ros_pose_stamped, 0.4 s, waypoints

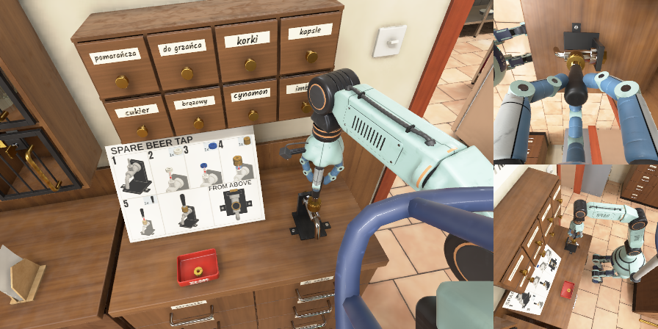R 467 48 215, 0 0 -100, 78 -63 0, 22, tips 0 -19 147, 16 10 147, -16 9 146. Base. Camera 66 345 746, 69 -20 -69, -33 -94 -6
pose: {position: {x: 0.4666, y: 0.0483, z: 0.2153}, orientation: {x: -0.902, y: -0.431, z: -0.001, w: 0.001}}
gripper: {position: 0.0218}
thumb: {thumb_x: 0.0000, thumb_y: -0.0187, thumb_z: 0.1465}
index: {index_x: 0.0164, index_y: 0.0097, index_z: 0.1467}
middle: {middle_x: -0.0164, middle_y: 0.0094, middle_z: 0.1464}
base: {forward: 0.0000, left: 0.0000, turn_left: 0.000}

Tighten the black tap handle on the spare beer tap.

pose: {position: {x: 0.4666, y: 0.0483, z: 0.2154}, orientation: {x: -1.000, y: 0.004, z: 0.000, w: 0.000}}
gripper: {position: 0.0073}
thumb: {thumb_x: 0.0000, thumb_y: -0.0042, thumb_z: 0.1398}
index: {index_x: -0.0023, index_y: -0.0015, index_z: 0.1366}
middle: {middle_x: 0.0006, middle_y: -0.0008, middle_z: 0.1364}
